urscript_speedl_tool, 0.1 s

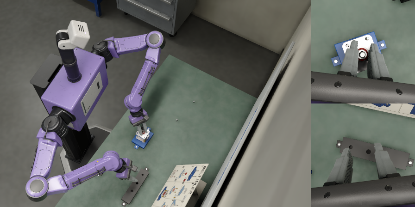R -45 1640 501, 53 85 -7, -13 0 -99, 41. L -8 1672 762, 26 86 -45, -86 0 -50, 21. Base. Camera 1775, 3 87 49, 100 -4 0

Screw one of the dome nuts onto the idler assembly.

speedl(in_tool([0.000, 0.000, 0.000, 0.00, 0.00, 0.00]), a=5) # right
rq_move(145) # right
speedl(in_tool([0.063, -0.010, -0.105, 0.00, 0.00, 0.00]), a=5) # left
rq_move(199) # left
set_base([0.000, 0.000, 0.00])
